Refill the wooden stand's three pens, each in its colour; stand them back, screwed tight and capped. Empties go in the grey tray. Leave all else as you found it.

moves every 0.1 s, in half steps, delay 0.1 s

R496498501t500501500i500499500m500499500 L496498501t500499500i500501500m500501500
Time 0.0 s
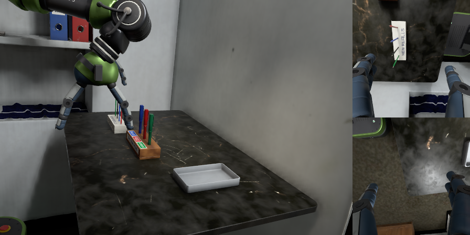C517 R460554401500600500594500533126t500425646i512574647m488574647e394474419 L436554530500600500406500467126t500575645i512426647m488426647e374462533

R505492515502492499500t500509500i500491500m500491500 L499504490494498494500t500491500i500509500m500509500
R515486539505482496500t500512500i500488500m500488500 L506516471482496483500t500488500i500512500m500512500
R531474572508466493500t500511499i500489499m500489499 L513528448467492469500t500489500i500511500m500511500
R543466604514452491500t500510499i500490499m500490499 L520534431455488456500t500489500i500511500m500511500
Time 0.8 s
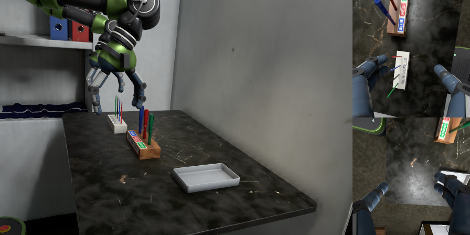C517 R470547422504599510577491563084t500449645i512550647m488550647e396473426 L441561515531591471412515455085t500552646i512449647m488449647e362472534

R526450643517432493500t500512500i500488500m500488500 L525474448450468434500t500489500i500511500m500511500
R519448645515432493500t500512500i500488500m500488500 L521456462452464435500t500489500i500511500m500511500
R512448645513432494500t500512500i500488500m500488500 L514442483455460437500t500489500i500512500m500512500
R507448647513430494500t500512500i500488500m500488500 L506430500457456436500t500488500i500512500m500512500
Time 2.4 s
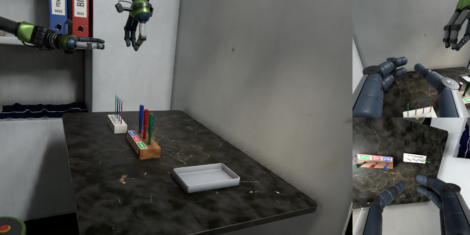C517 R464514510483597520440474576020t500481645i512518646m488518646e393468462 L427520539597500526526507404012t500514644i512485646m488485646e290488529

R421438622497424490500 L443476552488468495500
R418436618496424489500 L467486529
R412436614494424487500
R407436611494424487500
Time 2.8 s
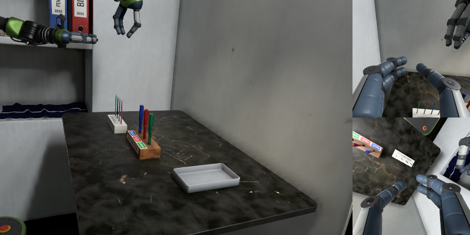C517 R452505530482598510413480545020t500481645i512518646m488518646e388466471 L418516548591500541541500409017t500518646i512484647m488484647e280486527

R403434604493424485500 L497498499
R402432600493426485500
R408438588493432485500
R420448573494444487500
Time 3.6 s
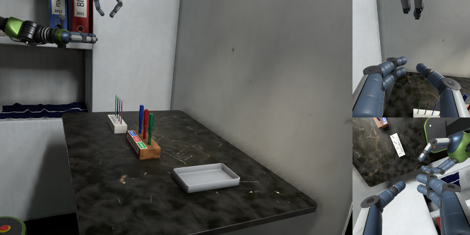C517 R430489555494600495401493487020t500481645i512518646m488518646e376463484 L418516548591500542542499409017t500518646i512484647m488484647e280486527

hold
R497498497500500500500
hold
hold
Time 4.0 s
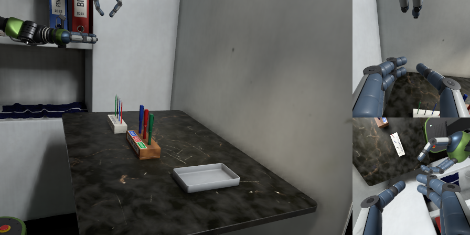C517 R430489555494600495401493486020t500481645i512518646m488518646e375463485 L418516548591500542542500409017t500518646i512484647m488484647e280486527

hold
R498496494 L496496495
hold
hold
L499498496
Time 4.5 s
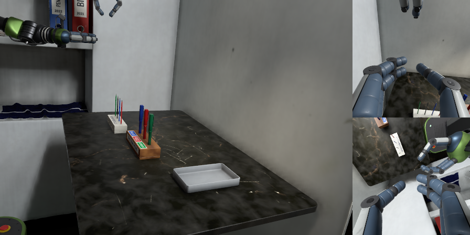C517 R429489555494600495401493486020t500481645i512518646m488518646e375463484 L418516548591500542542500409017t500518646i512484647m488484647e280485527

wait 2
B500499500
B502494500
B504486499
B507475499
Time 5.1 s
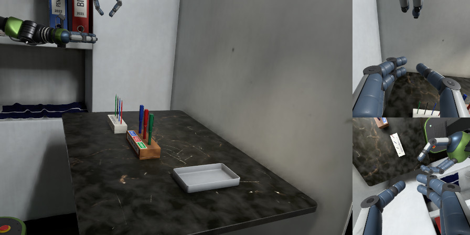C517 R430489554494600495401493486020t500481645i512518646m488518646e377463482 L418516547591500542542499409017t500518646i512484647m488484647e281485525

B510465499
B513456499
B515449498
B517442498
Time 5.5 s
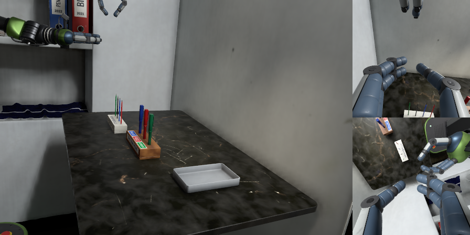C517 R438489543494600495401493486020t500481645i512518646m488518646e384463472 L426516536591500542542499409017t500518646i512484647m488484647e288486516

B518437498
B519433498
B519431497
B520430497
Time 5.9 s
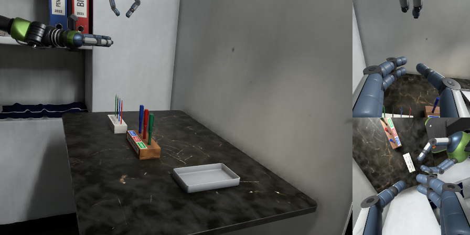C517 R454489520494600495401493487020t500481645i512518646m488518646e399463451 L442516514591500541541500409017t500518646i512484647m488484647e303486494

B520431497
B519433498
B518437498
B516443498
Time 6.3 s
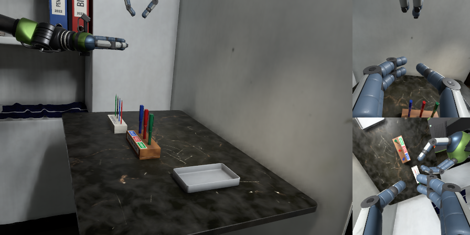C517 R471489495493600496401493488020t500481645i512518646m488518646e416463426 L459516488591500541541500409017t500518646i512484647m488484647e321485470

B514450498
B512458498
B510467499
B507477499
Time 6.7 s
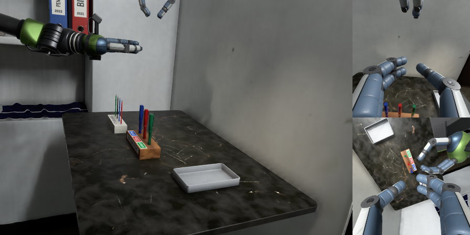C517 R484489475493600496401493488020t500481645i512518646m488518646e428463407 L472516469592500540540500408017t500518646i512484647m488484647e333485452

B504487500
hold
hold
hold
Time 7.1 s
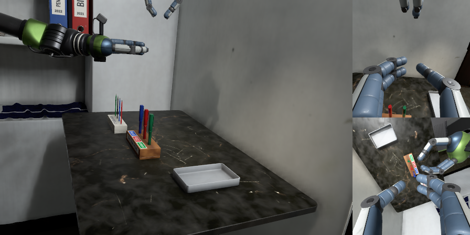C517 R488489470493600496401493488020t500481645i512518646m488518646e432463401 L476516463592500540540500408017t500518646i512484647m488484647e337485446

hold
hold
hold
hold
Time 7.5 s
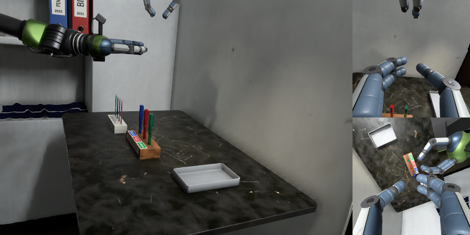C517 R487489471494600495401493488020t500481645i512518646m488518646e432463402 L475516465592500540540499408017t500518646i512484647m488484647e337485447

hold
hold
hold
hold
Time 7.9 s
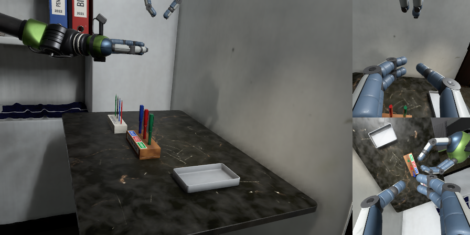C517 R488489470494600495401493488020t500481645i512518646m488518646e432463402 L476516464592500540540500408017t500518646i512484647m488484647e337485446

hold
hold
hold
R499502496 L499502496
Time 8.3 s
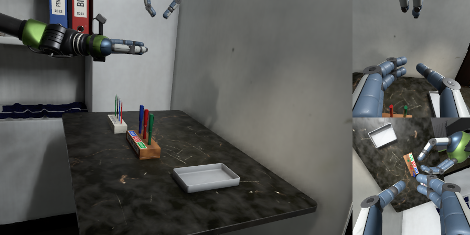C517 R487489471494600495401493488020t500481645i512518646m488518646e432463402 L475516464592500540540500408017t500518646i512484647m488484647e337485446

R497510497e500510500 L497510499e502512499
R497522497e500522500 L497520499e502524499
R497534497e501536502 L499532498e500538500
R499544498e503546501 L499544496e500548500
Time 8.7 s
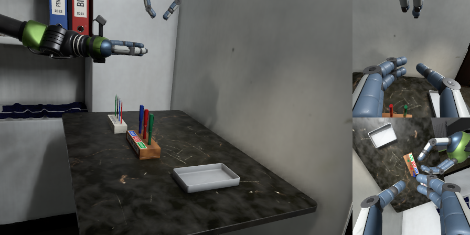C517 R487491471494600495401493488020t500481645i512518646m488518646e432465402 L475518464592500540540500408017t500518646i512484647m488484647e337488446

R499554498e501554502 L499556496e503556501
R499564498e500558500 L499566496e504560501
R499568496e499562498 L499568496e506560500
R499564496e499560498 L499564496e504560501
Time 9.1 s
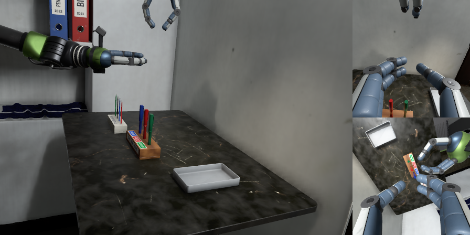C517 R487498471494600495401493488020t500481645i512518646m488518646e432472402 L475525464592500540540500408017t500518646i512484647m488484647e337494446

R499560496e500558500 L499560498e503560501
R499558496e500558500 L499558498e502560499
R497558497e500558500 L499558498e502560499
R497558497e500558500 L499558498e502560499
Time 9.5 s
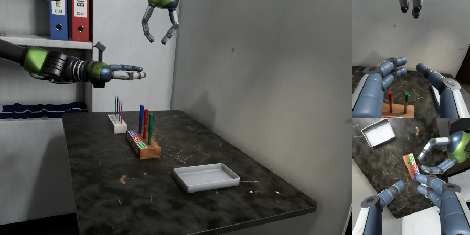C517 R487510471494600495401493488020t500481645i512518646m488518646e432483401 L475537464592500540540500408017t500518646i512484647m488484647e338506447

R497556497e500558500 L497556497e500558500
R499558496e500558500 L497558497e502558499
R499556498e502556499 L497556497e500558500
R499554498e503556501 L499556498e502558499
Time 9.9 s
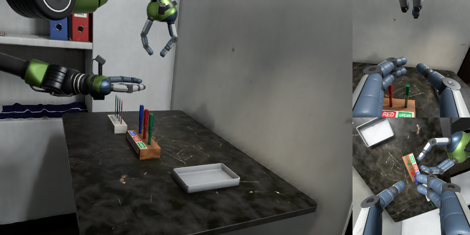C517 R487518471494600495401493488020t500481645i512518646m488518646e432490401 L475545464592500540540500408017t500518646i512484647m488484647e338513447

R499556498e501556502 L499556498e502558499
R499554496e500556500 L499556498e502558499
R499554496e500556500 L499554498e500558500
R499554496e500558500 L499556496e500558500
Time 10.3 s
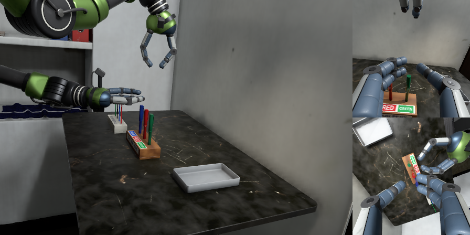C517 R487527471494600495401493488020t500481645i512518646m488518646e432499401 L475554464592500540540500408017t500518646i512484647m488484647e338522447

R499556496e500558500 L499556496e500560500
R499558498e500558500 L499558496e500560500
R497558499e501558502 L499556498e502560499
R497558499e500558500 L499558498e502560499
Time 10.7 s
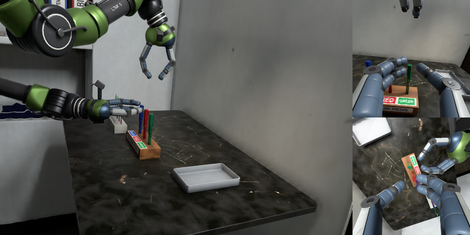C517 R487536471494600495401493488020t500481645i512518646m488518646e432508401 L475563464592500540540500408017t500518646i512484647m488484647e338531447

R497558499e500558500 L499558498e502560499
R499556496e500558500 L499558498e502560499
R499556496e500558500 L499556498e500558500
R499556496e502558499 L499556498e500558500
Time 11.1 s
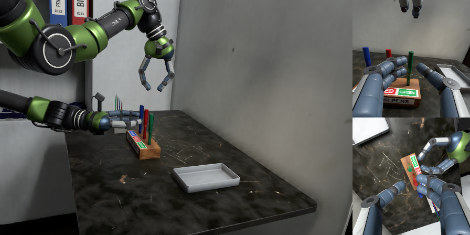C517 R487545471494600495401493488020t500481645i512518646m488518646e432517401 L475572464592500540540500408017t500518646i512484647m488484647e338540447

R499554498e501556502 L499554498e500558500
R499550498e503556501 L497550497e498558501
R499542498e503552503 L497542497e496554499
R499530498e503540503 L497530497e496542499
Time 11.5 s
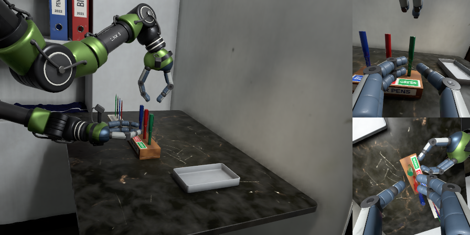C517 R487554471494600495401493488020t500481645i512518646m488518646e432526401 L476580464592500540540500408017t500518646i512484647m488484647e338549447

L499518498
R499506498
hold
hold
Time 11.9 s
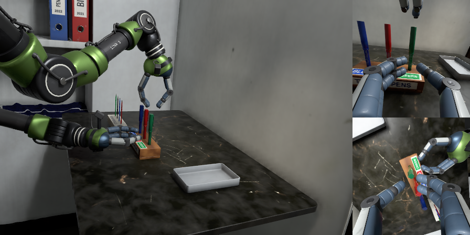C517 R487557471494600495401493488020t500481645i512518646m488518646e432531402 L475584464592500540540500408017t500518646i512484647m488484647e337554446

hold
hold
R496522499 L514510506500502500500
R492544501500502500500 L530520514
R492566501 L542520520
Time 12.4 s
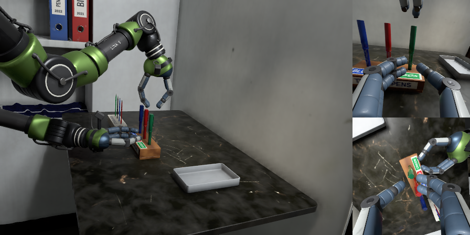C517 R487558471494600495401493488020t500481645i512518646m488518646e432531402 L476585464592500540540500408017t500518646i512484647m488484647e337554446

R494576500 L547514523500502500500
R497576497 L544506520
R497570497 L536502516
R497558497 L523500507
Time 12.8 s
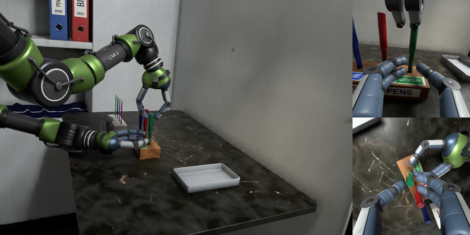C517 R487569471493600495401493489020t500480645i512518646m488518646e430534400 L483588468592500539539499408017t500518646i512484647m488484647e345556447

R497546497
R499530496
R499516498
hold
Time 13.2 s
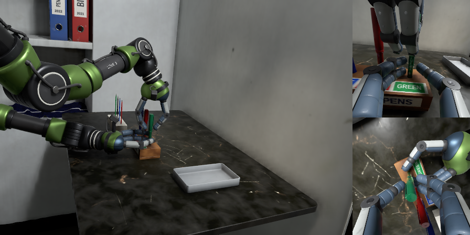C517 R486577471493600495401493489020t500481645i512518646m488518646e429535398 L486588469592500539539499408017t500518646i512484647m488484647e348557447

hold
R499498498
Lt500496500i500504500m500504500
Lt500495500i500505500m500505500
